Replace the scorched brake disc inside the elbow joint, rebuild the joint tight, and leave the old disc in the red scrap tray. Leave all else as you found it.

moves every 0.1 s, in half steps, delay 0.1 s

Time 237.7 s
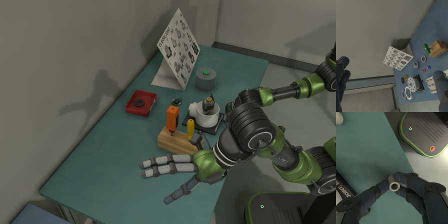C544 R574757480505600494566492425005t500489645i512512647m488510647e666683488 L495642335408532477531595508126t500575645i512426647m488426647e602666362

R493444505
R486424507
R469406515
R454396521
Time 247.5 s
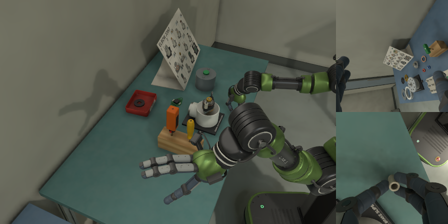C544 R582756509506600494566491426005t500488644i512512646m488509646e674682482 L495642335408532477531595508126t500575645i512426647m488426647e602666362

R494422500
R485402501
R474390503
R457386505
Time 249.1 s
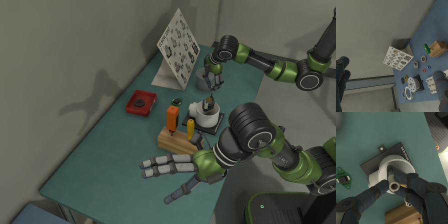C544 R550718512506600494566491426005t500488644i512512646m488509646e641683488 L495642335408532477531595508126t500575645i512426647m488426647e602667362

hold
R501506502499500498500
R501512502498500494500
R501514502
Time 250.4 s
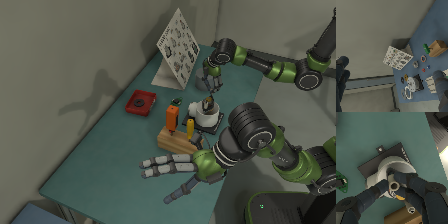C544 R550724513508599493566489426005t500488644i512512646m488509646e641683488 L495642335408532477531595508126t500575645i512426647m488426647e602667362

R503522501
hold
hold
hold
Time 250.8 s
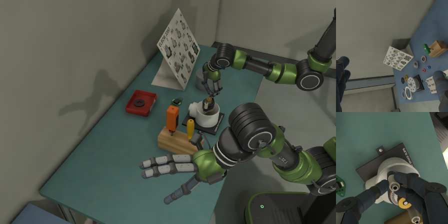C544 R550727513508599493566489426005t500488644i512512646m488509646e642683488 L495642335408532477531595508126t500575645i512426647m488426647e602667362

Rt500505498i500493497m500495498
Rt500502499i500498499m500498499
Rt500499500i500501500m500501500
Rt500498500i500502500m500502500
Rt500497500i500503500m500503500
Rt500496500i500504500m500504500
Rt500487501i500513500m500516500
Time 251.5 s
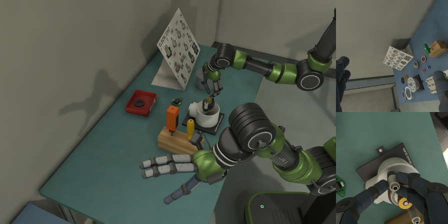C544 R550727513508599493566489426012t500485644i512515646m488513646e642683488 L495642335408532477531595508126t500575645i512426647m488426647e602667362

R502498499t500487501i500514500m500519500
Ri500510500m500513500
Rt500495500m500505500
hold
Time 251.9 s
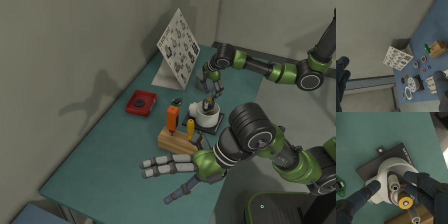C544 R550727513508599493566489426039t500472645i512527646m488528646e642683488 L495642335408532477531595508126t500575645i512426647m488426647e602667362

hold
R503496501t500499500
R503484501
R503470501
R502452499
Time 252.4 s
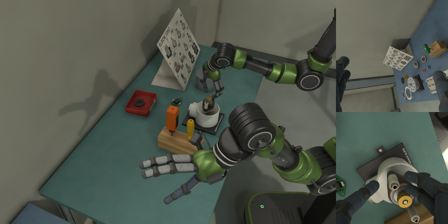C544 R550725513508599493566489426040t500471645i512528646m488528646e642683488 L495642335408532477531595508126t500575645i512426647m488426647e602667362

R497442503
R471452519503498501500
R439474537504496505500
R413502553506494506500
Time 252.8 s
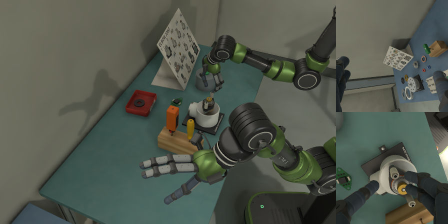C544 R546717515507600494567491426040t500471645i512528646m488528646e636682490 L495642335408532477531595508126t500575645i512426647m488426647e602667362

R402522559507492508500
R401540561508490510500
R405552560509488512500
R410564556509488514500
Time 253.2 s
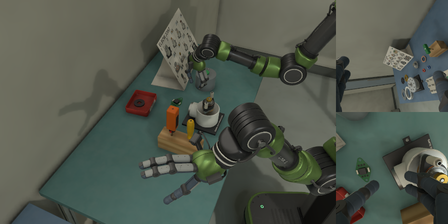C544 R529723526503600498571496430040t500471645i512528646m488528646e623678494 L494642335408532477531595508126t500575645i512426647m488426647e602667362

R418576549509490514500
R432588542509490514500
R446594534509492512500
R468586522508492510500
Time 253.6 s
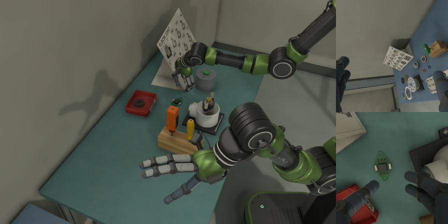C544 R515738534497600503575504434040t500471645i512528646m488528646e614673497 L495642335408532477531595508126t500575645i512426647m488426647e602667362

R483572511
R495552504504496505500
R500532500
R502516499
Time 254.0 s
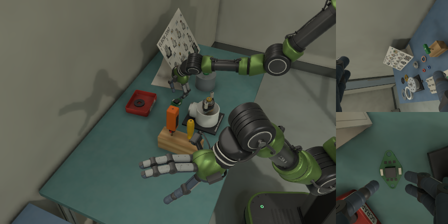C544 R513748535494600506577508436040t500471645i512528646m488528646e611671498 L495642335408532477531595508126t500575645i512426647m488426647e602667362

hold
hold
hold
R500512500t500497500i500503500m500503500
R499526503
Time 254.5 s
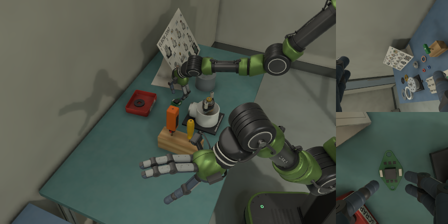C544 R513749535494600506577509436040t500471645i512528646m488528646e610671499 L495642335408532477531595508126t500575645i512426647m488426647e602667362

R497540503499500503500
R497546503
R499542503
R500534500
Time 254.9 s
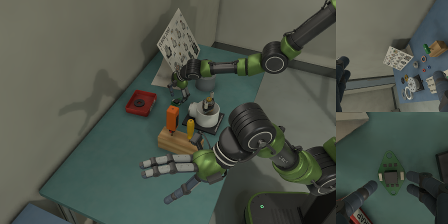C544 R512756536493600505577509436045t500468645i512530646m488531646e606668500 L495642335408532477531595508126t500575645i512426647m488426647e602667362

R502520499
hold
hold
hold
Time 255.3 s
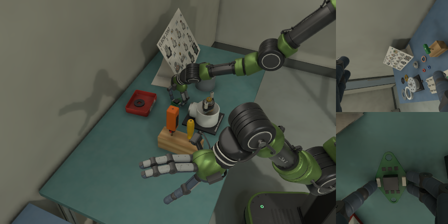C544 R512760536493600505577509436045t500468645i512530646m488531646e604667500 L495642335408532477531595508126t500575645i512426647m488426647e602667362

hold
Rt500504500i500497500m500496500
Rt500505500i500496500
Ri500496500m500495500
Rt500505500i500496500m500496500
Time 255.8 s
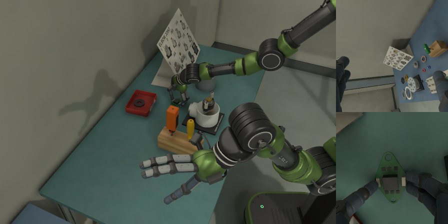C544 R512760536493600505577509436039t500472645i512528646m488528646e604667500 L495642335408532477531595508126t500575645i512426647m488426647e602667362

Rt500505500i500501500m500496500
Rt500505500m500501500
Rt500505500m500501500
Rt500503499i500497499m500497499
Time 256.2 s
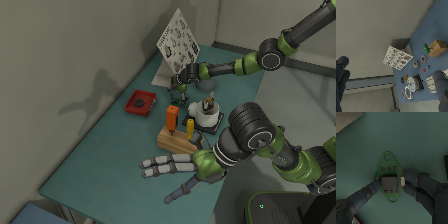C544 R512760536493600505577509436035t500476646i512528646m488526647e604667500 L495642335408532477531595508126t500575645i512426647m488426647e602667362

Rt500510497i500491499m500490498
Rt500516494i500485497m500485496
Rt500519492i500485496m500484495
hold
Rt500519493
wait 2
R503496501
R503492501
